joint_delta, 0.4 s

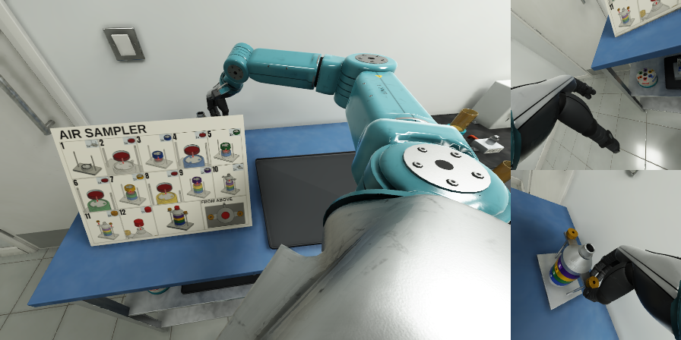R joints 94 71 -88 88 70 -57 32, 570 -462 998, -1 -1 -100, 99 -15 -1, 26, tips 15 26 124, 21 68 126, 4 67 125. L joints 5 10 -12 144 0 -107 16, 364 196 892, -6 0 -100, -100 0 6, 96, tips 15 12 123, 21 -106 124, 4 -106 125. Torso joints 304. Base. Head -53 46. Camera 118 -64 1361, 42 -55 -72, -80 -61 0

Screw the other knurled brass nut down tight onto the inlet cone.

R487503516452609537302501t500500500i500500500m500499500 B500500500
